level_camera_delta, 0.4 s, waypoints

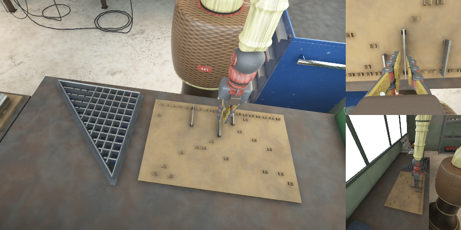R 217 648 442, 0 100 0, -99 0 13, 12. Camera 714, 3 83 56, 100 -4 0

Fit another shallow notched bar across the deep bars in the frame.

R497504500500500500500
